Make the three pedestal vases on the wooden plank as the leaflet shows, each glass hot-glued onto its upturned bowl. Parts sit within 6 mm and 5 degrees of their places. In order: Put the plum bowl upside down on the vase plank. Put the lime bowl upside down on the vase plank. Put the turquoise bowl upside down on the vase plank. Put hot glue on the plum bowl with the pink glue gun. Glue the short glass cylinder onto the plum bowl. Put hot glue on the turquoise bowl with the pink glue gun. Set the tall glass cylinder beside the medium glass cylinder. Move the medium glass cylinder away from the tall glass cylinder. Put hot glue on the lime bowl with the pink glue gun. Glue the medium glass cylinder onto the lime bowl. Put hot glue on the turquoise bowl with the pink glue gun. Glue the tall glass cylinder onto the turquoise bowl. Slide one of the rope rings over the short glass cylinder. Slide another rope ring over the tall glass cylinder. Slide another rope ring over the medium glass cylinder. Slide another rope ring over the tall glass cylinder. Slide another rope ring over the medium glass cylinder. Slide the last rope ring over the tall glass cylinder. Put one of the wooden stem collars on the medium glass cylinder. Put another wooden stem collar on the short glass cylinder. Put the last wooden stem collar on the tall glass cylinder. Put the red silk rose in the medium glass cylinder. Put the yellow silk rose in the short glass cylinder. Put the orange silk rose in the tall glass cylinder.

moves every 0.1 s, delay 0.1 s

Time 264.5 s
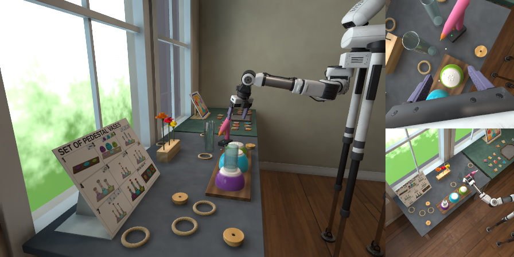C515 R557564552483593532591502541084e655521519

R497502481505495501500e503507497
R499500491e502502498
R500501497501499500500e501500499
hold
hold
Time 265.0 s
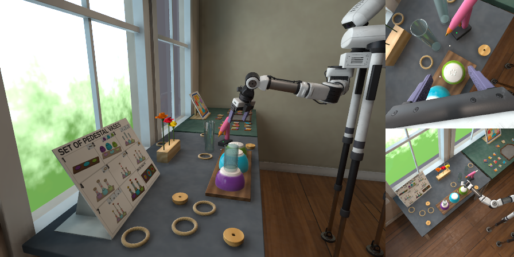C515 R556565545480591538589500546084e658524518

hold
hold
hold
R499500501
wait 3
R502498506500500500484
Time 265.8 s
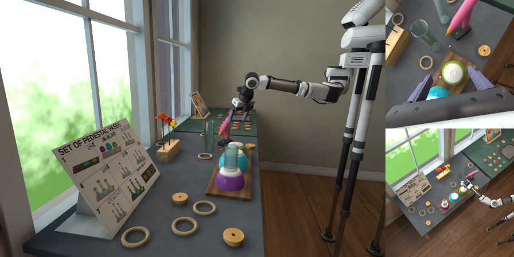C515 R556565545480591537589500546084e657524518

R504496515
R507493529
R510491542
R513491554501500501500e503498498
R515492561503498503500e502500498
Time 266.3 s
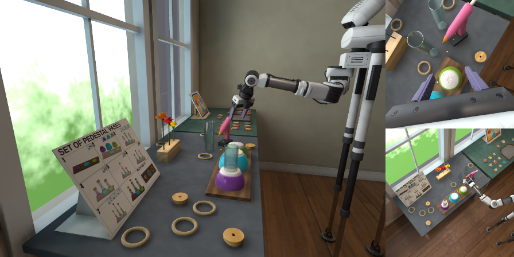C515 R559563556480591537589500546068e658524517

R514493563506496506500e506506496
R512495561511493510500e510517494
R508503551515490514500e518531491
R505513539518488516500e526545490
R501527524521488518500e534560493
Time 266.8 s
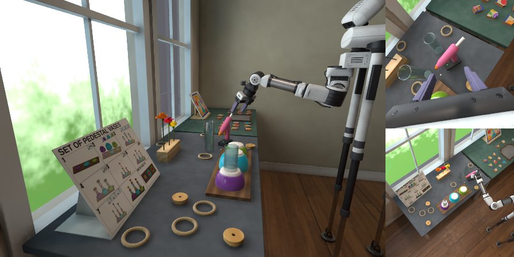C515 R565560587464581546583506555068e663530515

R498538513522489518500e541573500
R496546505522489518500e546581510
R496548501522490518500e547581521
R497545500520491517500e544571528
R498539499517493514500e535554529
